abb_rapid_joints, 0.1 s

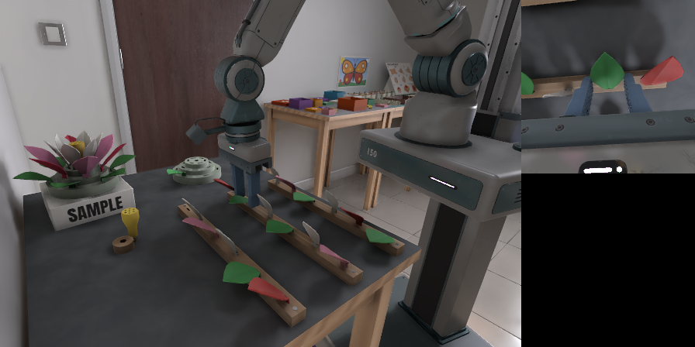R joints 1 41 1 110 -3 34 -13, 526 -6 820, -7 -2 -100, 27 -96 0, 39. Torso joints 513. Base. Camera 700 497 1080, -35 -86 -37, -93 36 2
MoveAbsJ [0.6,40.5,0.5,109.7,-2.8,33.9,-13.4], vmax, fine, tool0;
g_MoveTo 38.9;
Set_torso [513.5];
Set_base [0.0,0.0,0.0];

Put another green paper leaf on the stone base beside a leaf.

MoveAbsJ [1.3,38.0,0.9,109.9,-3.3,36.3,-14.8], vmax, fine, tool0;
g_MoveTo 37.9;
